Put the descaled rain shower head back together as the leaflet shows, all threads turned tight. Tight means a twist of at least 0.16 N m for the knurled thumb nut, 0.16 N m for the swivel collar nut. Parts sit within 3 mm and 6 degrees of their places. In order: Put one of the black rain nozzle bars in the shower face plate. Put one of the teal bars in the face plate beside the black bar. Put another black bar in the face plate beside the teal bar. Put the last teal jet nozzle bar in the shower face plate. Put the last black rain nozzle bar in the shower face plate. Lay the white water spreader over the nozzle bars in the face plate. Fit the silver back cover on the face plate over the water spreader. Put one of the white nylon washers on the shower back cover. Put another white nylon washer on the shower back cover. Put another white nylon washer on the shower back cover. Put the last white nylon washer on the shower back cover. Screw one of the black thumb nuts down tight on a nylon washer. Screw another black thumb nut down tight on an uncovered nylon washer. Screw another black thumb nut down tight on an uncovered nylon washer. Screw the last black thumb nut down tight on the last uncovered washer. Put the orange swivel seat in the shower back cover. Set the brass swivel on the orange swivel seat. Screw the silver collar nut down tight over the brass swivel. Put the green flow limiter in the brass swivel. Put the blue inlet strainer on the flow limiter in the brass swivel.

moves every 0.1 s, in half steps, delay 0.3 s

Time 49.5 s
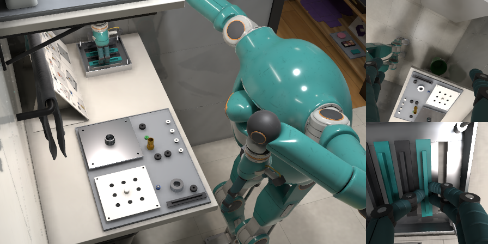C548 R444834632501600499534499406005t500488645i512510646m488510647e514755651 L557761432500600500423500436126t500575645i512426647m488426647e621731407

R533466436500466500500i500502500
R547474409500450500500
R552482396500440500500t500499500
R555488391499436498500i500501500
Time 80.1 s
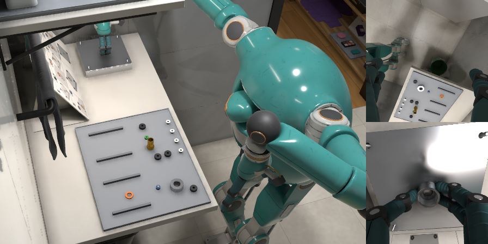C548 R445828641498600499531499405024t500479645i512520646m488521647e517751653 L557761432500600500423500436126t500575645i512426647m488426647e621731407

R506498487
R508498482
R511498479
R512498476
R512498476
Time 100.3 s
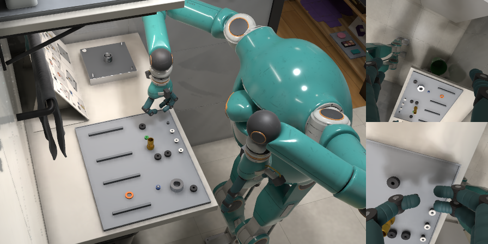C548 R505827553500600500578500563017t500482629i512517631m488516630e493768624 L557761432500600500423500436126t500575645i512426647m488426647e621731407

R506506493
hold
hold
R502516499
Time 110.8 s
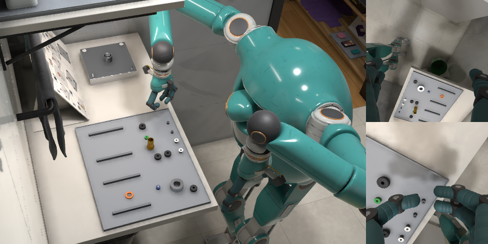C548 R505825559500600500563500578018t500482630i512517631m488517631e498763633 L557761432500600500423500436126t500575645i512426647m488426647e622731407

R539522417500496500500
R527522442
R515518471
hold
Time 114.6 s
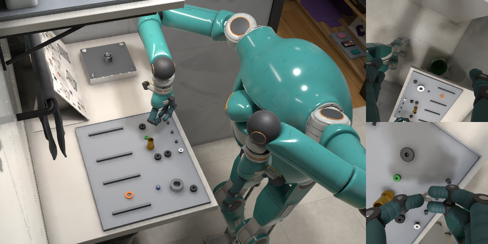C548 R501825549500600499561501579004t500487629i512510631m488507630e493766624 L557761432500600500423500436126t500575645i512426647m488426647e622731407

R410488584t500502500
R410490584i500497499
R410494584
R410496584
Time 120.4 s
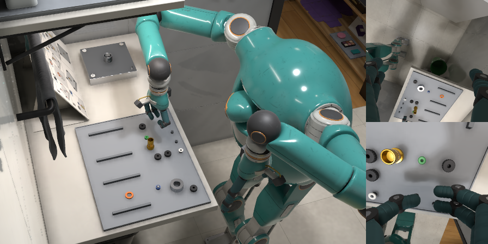C548 R504826540500600500437500578017t500482630i512517631m488516631e488770610 L557761432500600500423500436126t500575645i512426647m488426647e621731407

R544526458498478501500
R523520481499490498500
hold
R500500500
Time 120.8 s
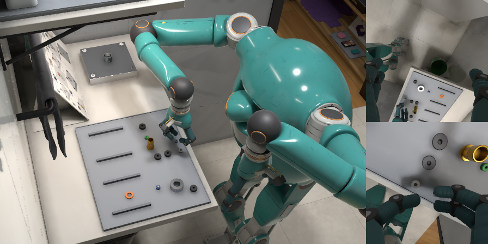C548 R518828526499600501418499557017t500482630i512517631m488516631e486774593 L557761432500600500423500436126t500575645i512426647m488426647e622731407

hold
R500504500
R498516501
R499528503
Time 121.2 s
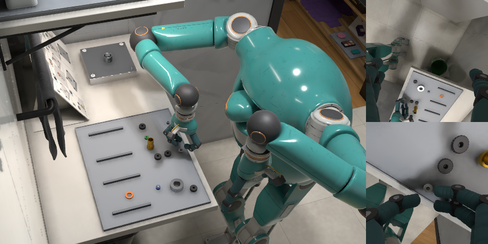C548 R521831524500600500415500553017t500482630i512517631m488516631e486776589 L557761432500600500423500436126t500575645i512426647m488426647e621731407

R501532502
R500528500
R500518500
hold
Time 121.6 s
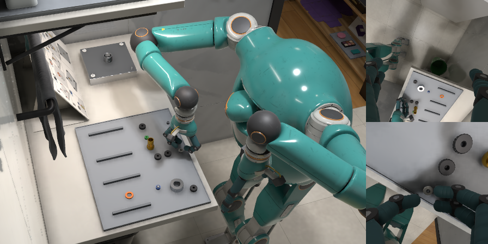C548 R521834524500600500415500553017t500482630i512517631m488516631e487778590 L557761432500600500423500436126t500575645i512426647m488426647e621731407

hold
hold
Rt500505500i500495500m500495500
hold
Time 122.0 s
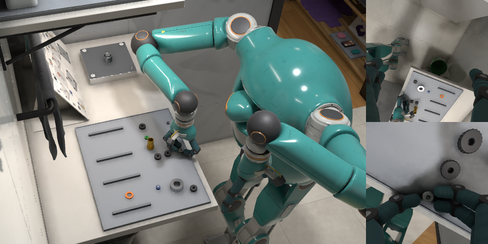C548 R521838524500600500415500553017t500482630i512517631m488516631e487780590 L557761432500600500423500436126t500575645i512426647m488426647e621731407

Rt500505500i500494500m500495500
Rt500504500i500494500m500495500
Rt500498500i500500499m500495500
Rt500498499m500495500
Rt500500499i500498499m500500499
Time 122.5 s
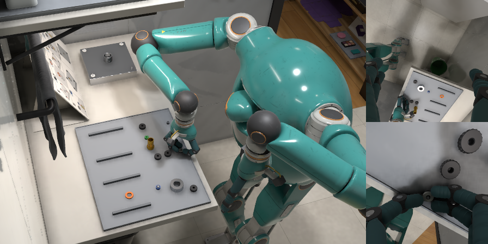C548 R521838524500600500415500553007t500487630i512512631m488511631e487780590 L557761432500600500423500436126t500575645i512426647m488426647e622731407

Rt500504498i500496499m500499499
hold
Rt500503499
R500496500
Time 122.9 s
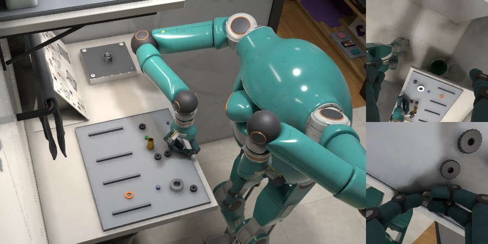C548 R521838524500600500415500553006t500486630i512512631m488508630e487780590 L557761432500600500423500436126t500575645i512426647m488426647e621731407

R500488500
R500480500
R500474500
R493468515i500497499
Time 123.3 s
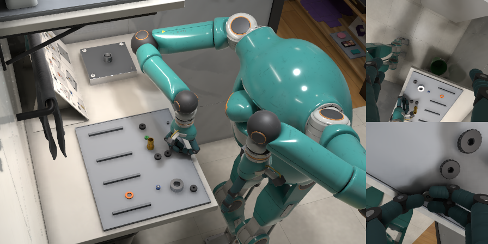C548 R521838524500600500415500553004t500488629i512510631m488507630e487780590 L557761432500600500423500436126t500575645i512426647m488426647e621731407

R478462543
R463462572
R453468595t500502499
R448476605
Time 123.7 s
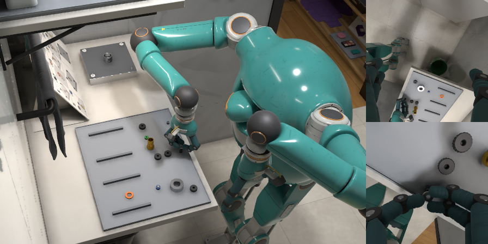C548 R521832525500600500415500553003t500488629i512510631m488507630e486777591 L557761432500600500423500436126t500575645i512426647m488426647e621731407

R445482609
R445484609i500497498
R445486609
R445488609i500496498m500499499
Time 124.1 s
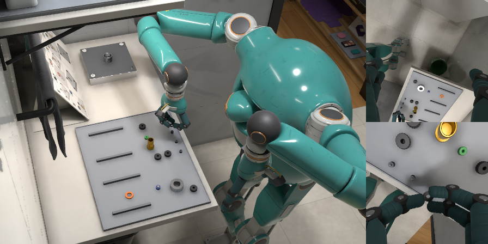C548 R511825544500600500415500553003t500488629i512510631m488507630e490768615 L557761432500600500423500436126t500575645i512426647m488426647e622731407

R445490609
R444492611500500500500i500497499m500499500
R443494609
R443494609
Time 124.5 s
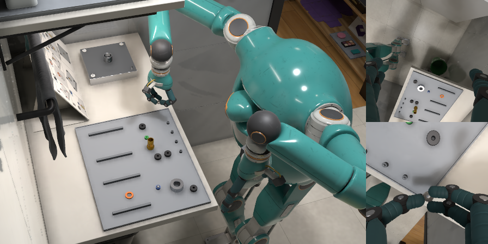C548 R500822567500600500415500553003t500488629i512510631m488507630e504757641 L557761432500600500423500436126t500575645i512426647m488426647e622731407

R444496611
R445502609500500500500
R445508609
R453514595
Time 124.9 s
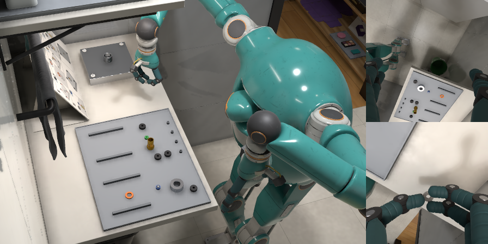C548 R487821591500600500415500553003t500488629i512510631m488506630e522743654 L557761432500600500423500436126t500575645i512426647m488426647e622731407

R465522571
R478522543
R492512518
hold
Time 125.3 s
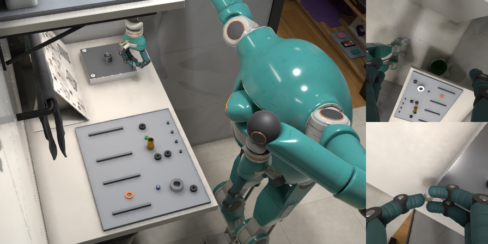C548 R476822613500600499416501554003t500488629i512510631m488506630e530736657 L557761432500600500423500436126t500575645i512426647m488426647e622731407

hold
hold
hold
R499504498
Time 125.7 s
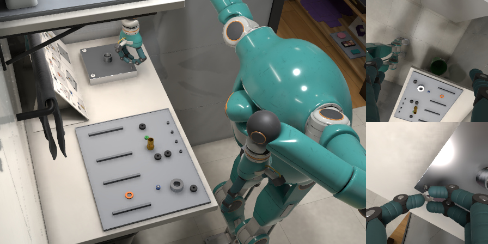C548 R473825619500600500415500553003t500488629i512510631m488506630e530737657 L557761432500600500423500436126t500575645i512426647m488426647e622731407

R501508497
R502510499
R504510499
R504510499
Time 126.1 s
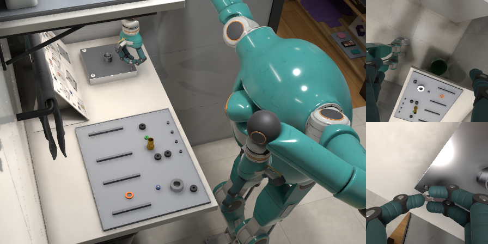C548 R473826619500600500415500553003t500488629i512510631m488506630e530737657 L557761432500600500423500436126t500575645i512426647m488426647e621731407

R502510499
R502510499
R501512497i500496498
R501512497
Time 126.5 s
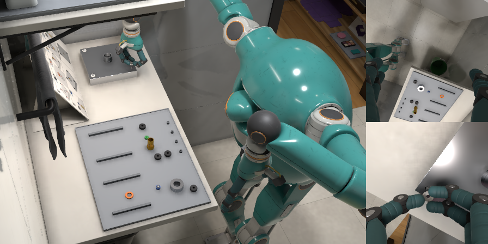C548 R474828619500600500415500553003t500488629i512510631m488506630e530737657 L557761432500600500423500436126t500575645i512426647m488426647e621731407

R500510500
R501510502
R500510500
R500510500i500496497
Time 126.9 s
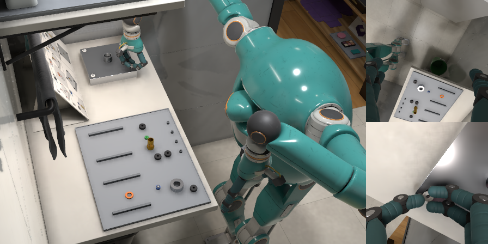C548 R474830618500600500415500553003t500488629i512510631m488506630e529738657 L557761432500600500423500436126t500575645i512426647m488426647e621731407

R500510500
R500506500
hold
hold
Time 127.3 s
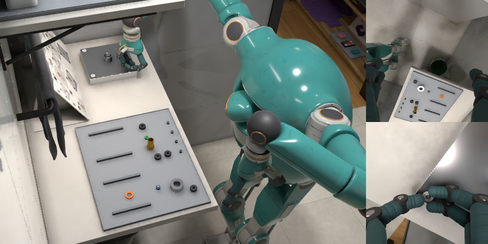C548 R474833618500600500415500553003t500488629i512510631m488506630e528739657 L557761432500600500423500436126t500575645i512426647m488426647e621731407

Rt500501500i500498499
Rt500499500i500499500
Rt500498500i500502500m500502500
R500496500t500497500i500503500m500503500
R500484500t500496500i500505500m500505500
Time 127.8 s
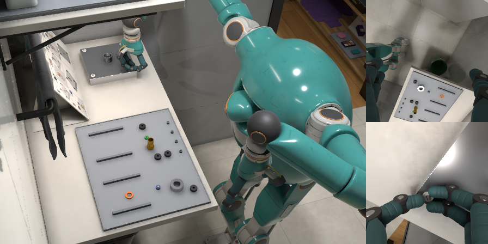C548 R474833618500600500415500553003t500488630i512510631m488506630e528739657 L557761432500600500423500436126t500575645i512426647m488426647e621731407

R500470496t500492500i500508500m500511500
R504464473t500494500m500511501
R512466446
R515476417
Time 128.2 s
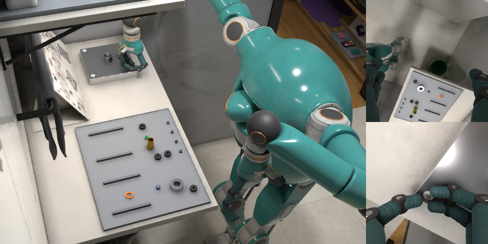C548 R474832618500600500415500553009t500485630i512513631m488509630e529739657 L557761432500600500423500436126t500575645i512426647m488426647e621731407

R518486401
R519496392e445544478
R520500390e437544469
R520502390e430552456
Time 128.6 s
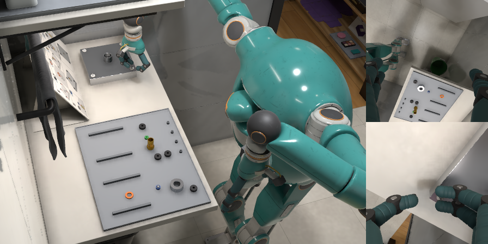C548 R477824605500600500415500553023t500479629i512519631m488519631e524742656 L557761432500600500423500436126t500575645i512426647m488426647e621731407

R522506391e429556448
R521510393500500500500e430554439
R519510394
R521520393
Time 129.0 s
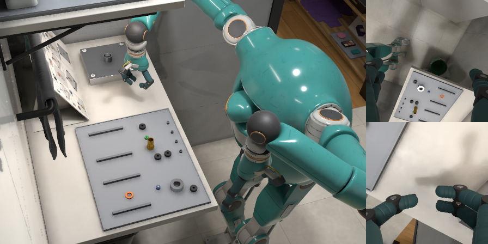C548 R481824584500600500415500553023t500479630i512519631m488519631e513750650 L557761432500600500423500436126t500575645i512426647m488426647e621732407

R519522399
R516528423
R509530451
R504520477
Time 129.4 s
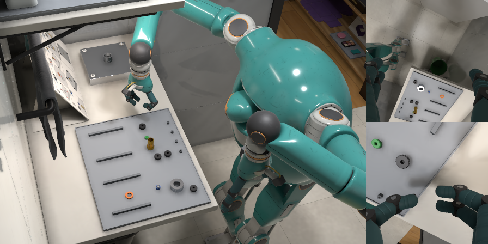C548 R486827558500600500415500553023t500479630i512519631m488519631e496764630 L557761432500600500423500436126t500575645i512426647m488426647e621731407

hold
hold
hold
R500516500
